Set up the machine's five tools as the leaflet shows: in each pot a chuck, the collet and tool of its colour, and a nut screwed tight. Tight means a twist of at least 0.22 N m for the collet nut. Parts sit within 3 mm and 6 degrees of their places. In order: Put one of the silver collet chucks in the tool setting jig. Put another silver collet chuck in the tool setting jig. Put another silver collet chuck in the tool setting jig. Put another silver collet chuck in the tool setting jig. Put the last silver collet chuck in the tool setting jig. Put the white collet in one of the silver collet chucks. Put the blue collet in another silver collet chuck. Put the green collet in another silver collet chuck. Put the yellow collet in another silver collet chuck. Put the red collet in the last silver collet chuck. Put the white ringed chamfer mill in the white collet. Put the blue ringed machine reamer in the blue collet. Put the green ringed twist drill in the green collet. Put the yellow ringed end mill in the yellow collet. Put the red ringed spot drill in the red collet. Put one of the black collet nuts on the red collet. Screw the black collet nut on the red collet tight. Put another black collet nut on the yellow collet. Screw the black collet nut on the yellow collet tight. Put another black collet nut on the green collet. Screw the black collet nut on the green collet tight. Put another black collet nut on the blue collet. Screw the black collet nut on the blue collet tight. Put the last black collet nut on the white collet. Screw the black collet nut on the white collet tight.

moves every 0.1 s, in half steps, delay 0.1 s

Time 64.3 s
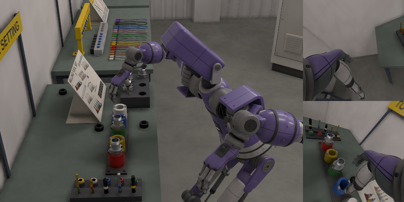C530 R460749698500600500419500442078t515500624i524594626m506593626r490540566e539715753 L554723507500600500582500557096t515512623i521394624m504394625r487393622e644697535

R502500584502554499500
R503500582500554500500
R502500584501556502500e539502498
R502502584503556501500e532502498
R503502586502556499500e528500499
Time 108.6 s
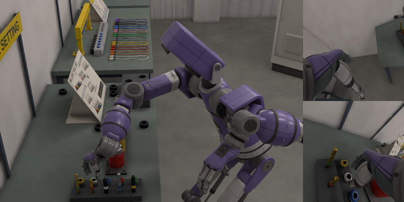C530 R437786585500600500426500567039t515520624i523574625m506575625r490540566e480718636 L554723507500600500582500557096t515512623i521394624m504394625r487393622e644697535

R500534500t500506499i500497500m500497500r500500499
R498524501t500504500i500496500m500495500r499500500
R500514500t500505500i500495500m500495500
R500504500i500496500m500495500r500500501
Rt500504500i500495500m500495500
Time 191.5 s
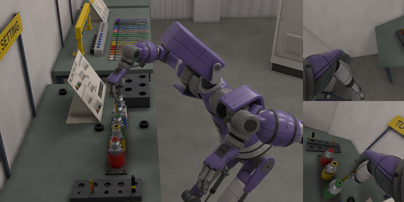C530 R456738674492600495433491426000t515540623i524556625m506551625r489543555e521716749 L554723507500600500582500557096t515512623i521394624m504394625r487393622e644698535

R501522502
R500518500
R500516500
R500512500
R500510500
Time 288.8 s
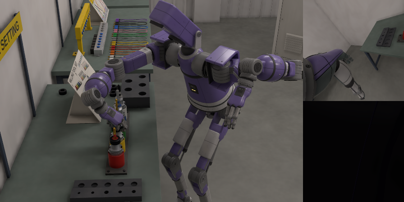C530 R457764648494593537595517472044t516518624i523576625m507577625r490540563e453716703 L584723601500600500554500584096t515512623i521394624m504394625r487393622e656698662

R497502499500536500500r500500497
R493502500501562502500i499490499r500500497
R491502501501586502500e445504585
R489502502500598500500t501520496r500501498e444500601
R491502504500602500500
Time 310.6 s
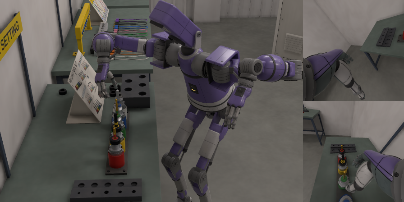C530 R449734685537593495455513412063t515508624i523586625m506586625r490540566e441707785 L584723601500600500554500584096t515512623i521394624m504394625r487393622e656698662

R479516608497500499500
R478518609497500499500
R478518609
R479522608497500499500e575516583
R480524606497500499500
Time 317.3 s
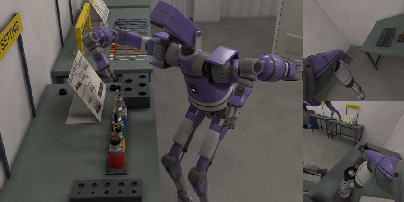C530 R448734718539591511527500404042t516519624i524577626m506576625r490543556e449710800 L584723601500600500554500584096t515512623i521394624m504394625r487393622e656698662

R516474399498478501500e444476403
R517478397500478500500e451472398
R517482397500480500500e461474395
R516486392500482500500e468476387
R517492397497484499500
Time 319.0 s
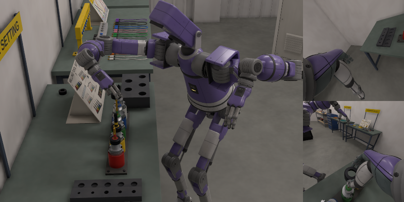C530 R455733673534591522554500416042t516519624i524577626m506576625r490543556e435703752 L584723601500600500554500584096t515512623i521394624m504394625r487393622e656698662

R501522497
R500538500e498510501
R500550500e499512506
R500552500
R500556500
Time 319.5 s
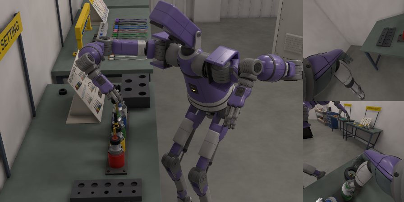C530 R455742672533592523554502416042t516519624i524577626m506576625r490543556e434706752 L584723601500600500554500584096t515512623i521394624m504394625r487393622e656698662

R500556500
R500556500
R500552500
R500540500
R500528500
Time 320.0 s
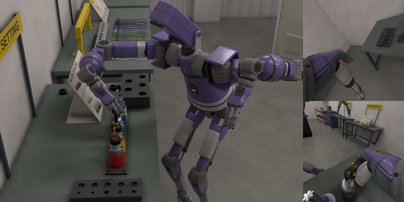C530 R455757672533592523554501416042t516519624i524577626m506576625r490543556e434713753 L584723601500600500554500584096t515512623i521394624m504394625r487393622e656698662

R501522502
R500518500e500500500
R500516500
R500514500
R500508500
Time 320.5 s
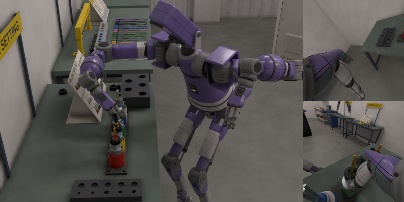C530 R455763673533592523554502416042t516519624i524577626m506576625r490543556e434714753 L584723601500600500554500584096t515512623i521394624m504394625r487393622e656698662

hold
hold
R500504500500518500500
R499504503501540502500
R499504506501562502500
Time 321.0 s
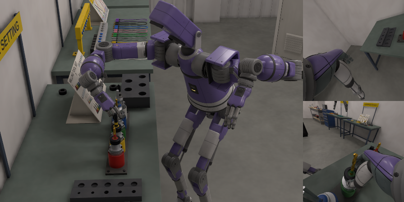C530 R455763673536592518542502409042t516518624i524576626m507575625r490543556e434714757 L584723601500600500554500584096t515512623i521394624m504394625r487393622e656698662

R497504507501578502500e509484580
R497506507500584500500
R499506506500580500500t500520495m499493498
R500504504500576500500
R503504505500574500500
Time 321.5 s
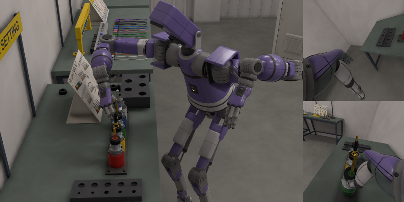C530 R455763673539592491472503404042t516517624i524576626m506575625r490543556e437710775 L584723602500600500554500584096t515512623i521394624m504394625r487393622e656699662

R504504502498568501500t500514498i499494499m500496499
R503504501498560501500t501503500i500499500m500499500
R502504499500538500500t502499500i500501500m500501500
R501504497506496498500t502499500i500502500m500502500
R501504494511458498500t502499500i500503500m500502500
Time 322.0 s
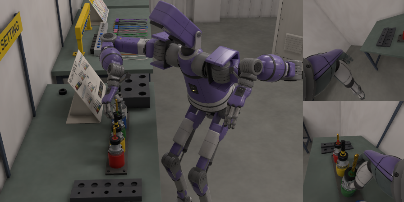C530 R455764674533592480440504420047t516515624i524577626m506576625r490543556e438710777 L584723601500600500554500584096t515512623i521394624m504394625r487393622e656699662

R499502491513436499500t501499500i500503500m500502500
R497500492516424499500t500496500i500504500m500504500
R499498491514416500500
R503498491511406502500t500498500r500500501
R506498491508396505500t499500500r500498505
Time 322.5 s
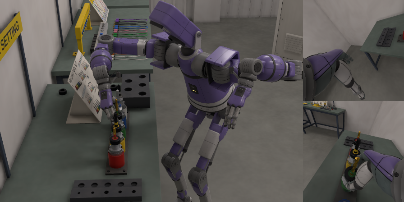C530 R455764673534593517506516401055t516511624i524581626m506581625r490543556e435710762 L584723601500600500554500584096t515512623i521394624m504394625r487393622e656699662

R507498493504390502500r500499505
R507500496500390500500t499501500r500499505e504508400
R508500497500390500500r500499505e512502397
R508500497500390500500t499505500i500496500m500496500r500498505e519500400
R509502499500388500500t500505500i500495500e524500404
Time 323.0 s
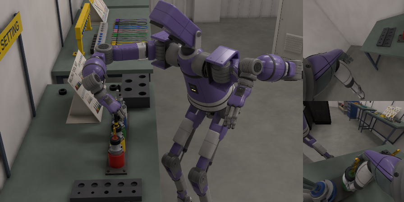C530 R456763672503593538587517453053t515513624i524581626m506580625r490541564e436712735 L584723601500600500554500584096t515512623i521394624m504394625r487393622e656698662

R506500501499396503500t500505500i500495500m500495500e525496420
R504498502499418503500t500501500i500499500m501500500
R503500501501444502500t500507500i500497500m500498500r500501499
R501502502501474502500t500514498i499494499m500494499r500500497
Rt501520496i499491498m500490497
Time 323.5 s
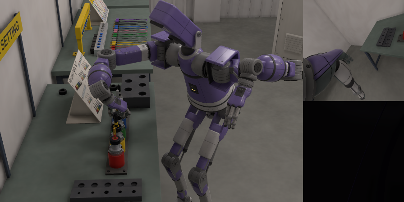C530 R456764672479593531597517515045t515517624i524577626m506577625r490540565e441712722 L584723601500600500554500584096t515512623i521394624m504394625r487393622e656698662

Rr500500497
Rt502520496i499489498m500489497r500500497
R498500501500508500500m500489498
R497500499500526500500r500500497
R497500499500550500500
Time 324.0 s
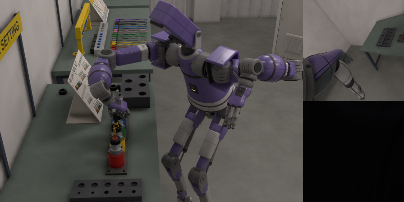C530 R456764672482593533598517507043t514518624i524576625m507576625r490540560e440712724 L584723601500600500554500584096t515512623i521394624m504394625r487393622e656698662

R494502499501576502500r500501497e481498552
R493502500501592502500
R491500501500596500500
R492500503498598501500t503521496r500501498e481496593
R493502504498600501500e486490597
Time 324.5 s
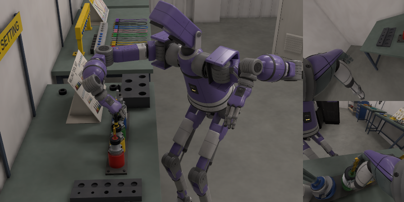C530 R456764672511593536572518433043t514517624i524576625m507576625r490541557e435712742 L584723601500600500554500584096t515512623i521394624m504394625r487393622e656698662

R493500504500598500500e493488593
R494502506500600500500i499490499r500501499e499488591
R497502507500598500500e504486581
R499500506500596500500
R499500506500592500500
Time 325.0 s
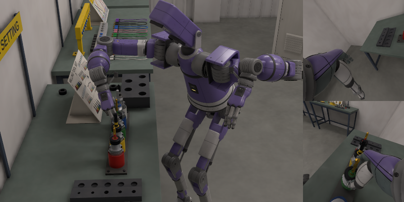C530 R455764673535593514491518402043t514517624i524575625m507576625r490543555e435708764 L584723601500600500554500584096t515512623i521394624m504394625r487393622e656698662

R500502504500590500500t504520496i499491499m499491498
R502502506500588500500t503515498i499494499m499493499
R502500503500574500500t501505500i500498500m500498500
R503500501500554500500t500499500i500501500m501500500
R501500497502510499500i500501500m501501500
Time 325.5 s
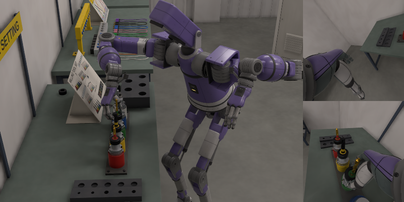C530 R455763673536593487430517430046t513515625i524576626m506577625r490543555e436708770 L584723601500600500554500584096t515512623i521394624m504394625r487393622e656698662

R500502496503468501500t501499500i500502500m500502500
R500502496503438501500t501499500i500503500m500502500
R500500496502420499500t500497500i500504500m500504500
R500500493499410498500
R500500493499406498500t501498500i500502500m500502500r500499503
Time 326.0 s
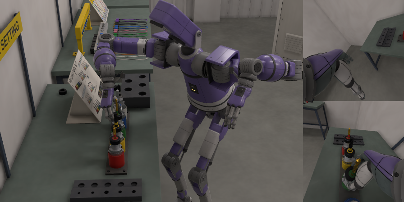C530 R456764673537593509478518404053t514512624i524580626m507581625r490543555e435709767 L584723601500600500554500584096t515512623i521394624m504394625r487393622e656698662

R503500493500404500500r500498506e492508436
R504500495498402501500t501500500r500497506
R506500494498400501500r500498506
R507500496500400500500r500500505e504508407
R505500497500402500500t500501500e510502408
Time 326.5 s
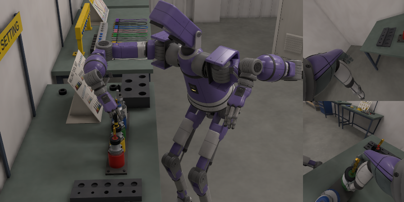C530 R456764672516593534561517423054t515512624i524581626m507581625r490540564e435712746 L584723601500600500554500584096t515512623i521394624m504394625r487393622e656698662

R506500498500400500500i500499500m500499500r500501502
R507500500500400500500t500505500i500495500m500495500r500500501
R507500500501402502500e523494418
R506500501501418502500t500505500i500495500m500495500
R504500502501436502500t500501500i500499500m500499500
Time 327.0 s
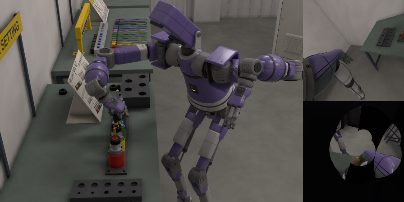C530 R456764672485593534599517498046t515515625i524577626m507577626r490540566e440712725 L584723601500600500554500584096t515512623i521394624m504394625r487393622e656698662

R501500502501462502500t501508499i499496499m499496499r500500499
Rt501515498i499492499m499493498r500500497
R498500501500498500500t501520496i499489498m500490497
Rr500500497
Rt501520496i499488498m500489497r500500497
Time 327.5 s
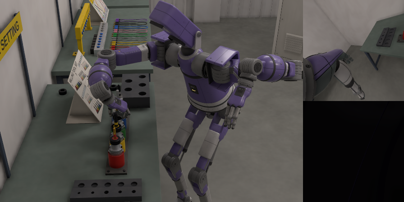C530 R456764672479593531598517514043t515518624i524576625m506576625r490540563e441712722 L584723601500600500554500584096t515512623i521394624m504394625r487393622e656698662

R497500499501514502500
R497500499501534502500r500500497
R494500499498562501500r500501497e484498539
R493502497498582501500
R493502500500594500500
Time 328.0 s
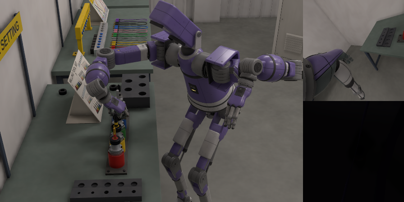C530 R456764672493593537595518474043t514518624i524576625m506576625r490541558e438712730 L584723601500600500554500584096t515512623i521394624m504394625r487393622e656698662

R491500501500598500500r500501498e479496582
R492500503500600500500e483490592
R492502503500598500500e489492597
R493500504500600500500e495490596
R494500506500600500500e501486590
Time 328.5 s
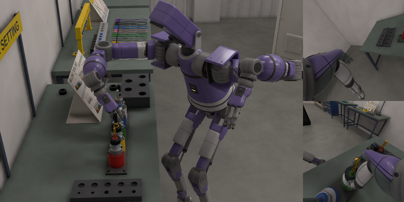C530 R456764673526592528537518409043t514517624i524575625m506576625r490542556e434711754 L584723601500600500554500584096t515512623i521394624m504394625r487393622e656698662

R496502505499596503500
R497500507499598503500
R499500506500592500500
R499502506501590497500
R500500504499584498500t502511498i499494499m500495499r500501500
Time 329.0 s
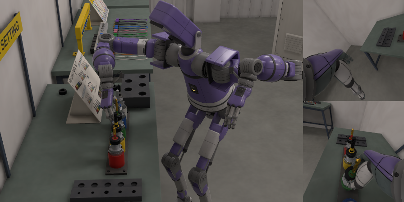C530 R455764673538593499454518413043t513517624i524575625m506576625r490542556e436708770 L584723601500600500554500584096t515512623i521394624m504394625r487393622e656698662

R500500504500568500500t501501500i500499500m500499500r500501500
R500500500500538500500t501499500i500501500m500501500r500499500
R501500497500494500500t501499500i500502500m500502500r500499500
R500500496502454499500t501499500i500503500m500502500
R498500497502428499500t500498500i500503500m500503500
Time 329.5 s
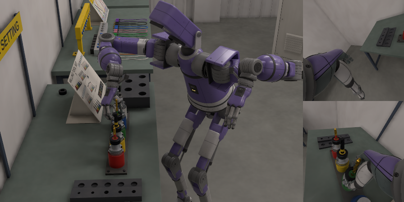C530 R456764673537593493441518421048t514514624i524577625m506578625r490542556e436708770 L584723601500600500554500584096t515512623i521394624m504394625r487393622e656698662

R498500494500416500500t500497500i500504500m500504500
R500500493500410500500m500502500r500500501
R503500493500404500500r500499505
R503500493500404500500t501500500r500498506e493508431
R504500495499402498500r500498506
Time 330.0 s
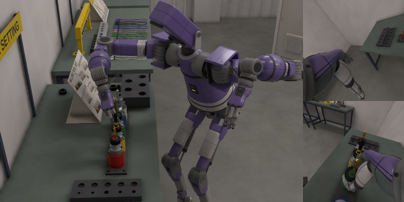C530 R455764673530593523519518403054t514511624i524581625m506581625r490541560e434710758 L584723601500600500554500584096t515512623i521394624m504394625r487393622e656698662

R507500496499400498500r500500505
R507500496498400501500e506506410
R507500496498400501500e512500404
R506500498500400500500t500504500i500496500m500497500r500500501e518498410
R507500500500400500500t500505500i500495500m500495500
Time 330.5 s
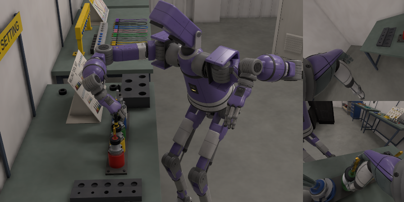C530 R456764672501593537588517456053t515512624i524580625m506580625r490541565e437712735 L584723601500600500554500584096t515512623i521394624m504394625r487393622e656698662

R506500501501406502500t500505500i500495500
R504500502501424502500t500504500i499496500m500496500
R503500501501446502500t500504500i499498500m500498500e514492467
R501500502501472502500t501512498i499494499m500495499r500500498
Rt501519497i499490499m500492498r500500497
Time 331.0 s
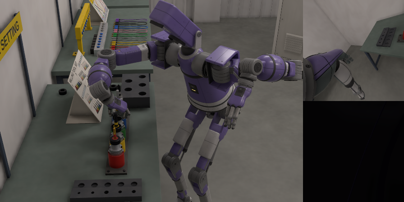C530 R457764672479593531598517514045t515516624i523577626m506576625r490540565e441711722 L584723601500600500554500584096t515512623i521394624m504394625r487393622e656698662

Rt501520496i499490498
R498500501t501520496i499488498m500490498r500500497
R498502501500504500500t502520496r500500497
R497502499498522501500m500489497
R496502500499544503500r500500497
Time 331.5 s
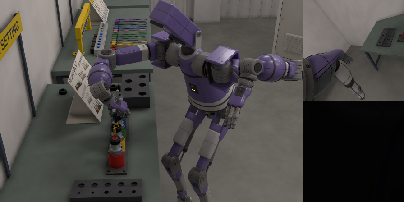C530 R456764672481593533598517508043t514518624i524576625m507576625r490540561e441712723 L584723601500600500554500584096t515512623i521394624m504394625r487393622e656698662

R493502500501570502500
R493502500500588500500e478500569
R491502501500600500500t504520496r500501498
R492502503500600500500
R492502503500600500500e485494595
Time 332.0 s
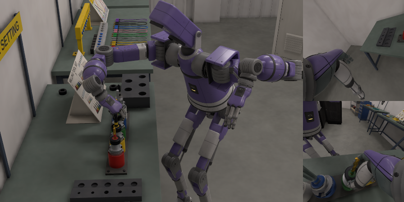C530 R456764672509592537575518437043t514518624i524576625m507576625r490541557e435712741 L584723601500600500554500584096t515512623i521394624m504394625r487393622e656698662

R493502504500600500500t504520496m499490498r500501499e491488594
R494502506498602501500e497486592
R497502507498598501500
R497502507500596500500
R500502507500596500500
